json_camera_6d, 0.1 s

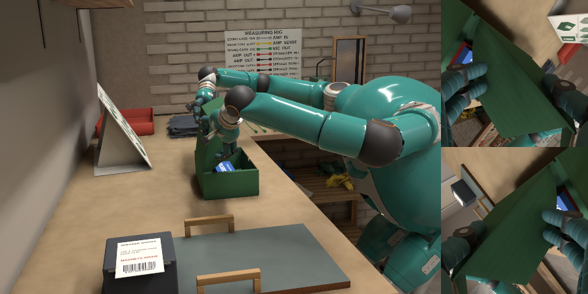R -53 -65 1351, -4 79 -61, 50 54 67, 57, tips 0 -37 146, 12 36 146, -12 38 147. L -21 -10 1146, -28 39 88, -64 -76 13, 56, tips 0 37 145, 12 -36 146, -12 -37 147. Base. Camera 455, -3 -96 -27
{"right": {"position": [-0.053, -0.065, 1.351], "rotation": [-0.864, 0.278, 0.420, 0.502, 0.541, 0.675], "gripper": 0.057, "thumb": [0.000, -0.037, 0.146], "index": [0.012, 0.036, 0.146], "middle": [-0.012, 0.038, 0.147]}, "left": {"position": [-0.021, -0.010, 1.146], "rotation": [-0.718, 0.523, -0.458, -0.637, -0.760, 0.132], "gripper": 0.056, "thumb": [0.000, 0.037, 0.145], "index": [0.012, -0.036, 0.146], "middle": [-0.012, -0.037, 0.147]}, "base": [0.000, 0.000, 0.000]}

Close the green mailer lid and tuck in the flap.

{"right": {"position": [-0.034, -0.054, 1.352], "rotation": [-0.960, 0.131, 0.248, 0.276, 0.598, 0.753], "gripper": 0.056, "thumb": [0.000, -0.037, 0.146], "index": [0.012, 0.037, 0.147], "middle": [-0.012, 0.036, 0.147]}, "left": {"position": [-0.005, -0.002, 1.155], "rotation": [-0.851, 0.318, -0.418, -0.437, -0.870, 0.229], "gripper": 0.056, "thumb": [0.000, 0.037, 0.145], "index": [0.012, -0.036, 0.146], "middle": [-0.012, -0.036, 0.146]}, "base": [0.000, 0.000, 0.000]}
